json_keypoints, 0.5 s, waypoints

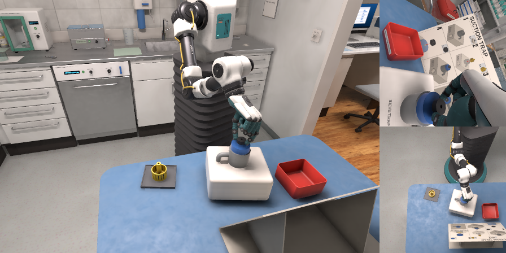R 577 -327 193, 11 -29 -95, 94 33 1, 13, tips 16 26 124, 15 65 125, 7 45 63, -10 42 56, -22 41 51. Base. Camera 969 -798 623, -69 47 -55, 55 83 2
{"arm": {"points": [563.9, -293.0, 307.7, 561.0, -332.8, 193.4, 592.4, -321.9, 193.6], "thumb": [15.7, 26.5, 124.0], "index": [15.0, 64.6, 125.4], "middle": [6.7, 44.8, 62.9], "ring": [-9.8, 41.7, 56.5], "little": [-21.9, 41.2, 51.2]}, "base": [0.0, 0.0, 0.000]}

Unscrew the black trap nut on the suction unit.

{"arm": {"points": [509.1, -321.2, 293.8, 571.5, -339.1, 192.4, 574.1, -319.3, 192.4], "thumb": [16.0, 40.2, 120.2], "index": [17.1, 48.9, 120.5], "middle": [6.7, 45.0, 63.0], "ring": [-10.3, 42.6, 56.0], "little": [-21.5, 41.3, 51.1]}, "base": [-0.1, 0.0, 0.000]}
